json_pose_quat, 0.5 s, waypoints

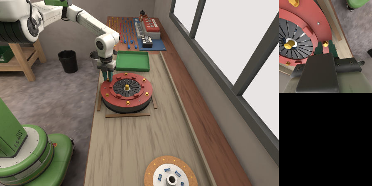R 598 183 114, 0 0 -100, -96 27 0, 23. Base. Camera 750 -564 696, 4 73 -68, 100 0 6
{"arm": {"position": [0.598, 0.183, 0.114], "rotation": [0.000, 0.602, -0.798, 0.002], "gripper": 0.023}, "base": [0.000, 0.000, 0.000]}

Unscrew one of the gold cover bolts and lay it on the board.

{"arm": {"position": [0.598, 0.183, 0.115], "rotation": [0.000, 0.604, -0.797, 0.002], "gripper": 0.008}}
